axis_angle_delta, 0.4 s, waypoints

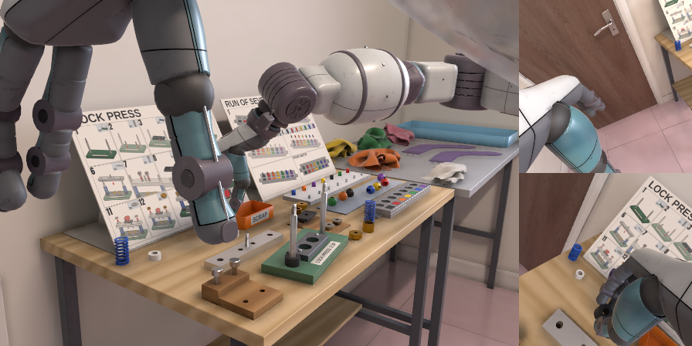R 863 -108 101, 1 0 -100, 100 9 1, 19, tips 22 39 153, 34 77 154, 9 78 155. L 598 428 306, 0 0 -100, -100 0 0, 119, tips 22 14 152, 30 -130 154, 6 -130 154. Base. Camera 396 625 387, 45 -86 -24, -88 -47 2

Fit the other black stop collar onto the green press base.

right position: -6.7 -6.8 4.2; rotation: 0.02 0.05 -1.00 9.6; gripper: 0.3; thumb: 0.0 1.2 -0.3; index: -0.1 -0.4 -0.1; middle: 0.0 -0.7 -0.3
left position: 0.0 0.0 0.0; rotation: 0.98 0.02 0.19 0.1
base: 0.0 0.0 0.0
